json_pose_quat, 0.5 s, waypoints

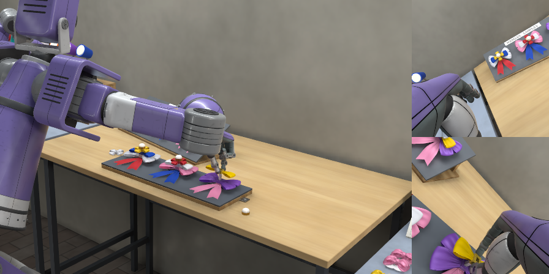R 464 -324 77, 0 -20 -98, 100 -2 0, 5, tips 15 31 124, 16 59 126, 6 44 73, -10 40 64. L 388 381 249, 0 0 -100, -100 0 0, 96, tips 15 12 123, 21 -106 124, 4 -106 125, -13 -107 122. Base. Camera -797 -1233 690, 75 58 -32, 62 -79 3
{"right": {"position": [0.464, -0.324, 0.077], "rotation": [0.072, 0.709, 0.698, -0.073], "gripper": 0.005, "thumb": [0.015, 0.031, 0.124], "index": [0.016, 0.059, 0.126], "middle": [0.006, 0.044, 0.073], "ring": [-0.010, 0.040, 0.064]}, "left": {"position": [0.388, 0.381, 0.249], "rotation": [0.000, 0.707, -0.707, 0.000], "gripper": 0.096, "thumb": [0.015, 0.012, 0.123], "index": [0.021, -0.106, 0.124], "middle": [0.004, -0.106, 0.125], "ring": [-0.013, -0.107, 0.122]}, "base": [0.000, 0.000, 0.000]}

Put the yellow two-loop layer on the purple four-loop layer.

{"right": {"position": [0.464, -0.324, 0.062], "gripper": 0.004, "index": [0.016, 0.058, 0.125], "ring": [-0.010, 0.040, 0.065]}}
